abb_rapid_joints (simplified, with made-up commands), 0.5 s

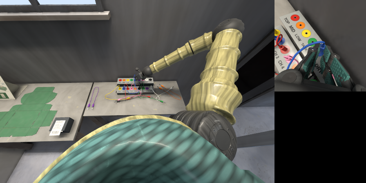R joints 117 62 25 118 -152 -28 85, 703 -378 132, 60 14 -79, 20 -98 -3, 13. Torso joints 818. Base. Head -30 54. Camera 113 -38 836, 50 -29 -81, -51 -86 0
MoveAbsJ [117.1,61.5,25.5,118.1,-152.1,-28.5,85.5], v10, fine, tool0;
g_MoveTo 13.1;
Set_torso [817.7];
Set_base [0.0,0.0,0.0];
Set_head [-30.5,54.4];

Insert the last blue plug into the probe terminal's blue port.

MoveAbsJ [115.9,62.1,26.5,117.9,-152.5,-28.7,85.2], v10, fine, tool0;
g_MoveTo 0.0;
Set_head [-30.3,54.3];
